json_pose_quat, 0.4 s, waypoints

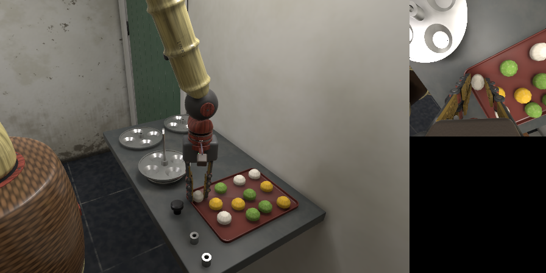R 495 -157 795, 0 0 -100, 82 -57 0, 32. Base. Camera 87 -620 1323, 59 64 -49, 75 -66 4
{"arm": {"position": [0.495, -0.157, 0.795], "rotation": [0.002, -0.885, -0.465, 0.000], "gripper": 0.032}, "base": [0.000, 0.000, 0.000]}

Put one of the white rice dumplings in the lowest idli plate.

{"arm": {"position": [0.495, -0.134, 0.829], "rotation": [-0.001, -0.885, -0.465, 0.002], "gripper": 0.028}}
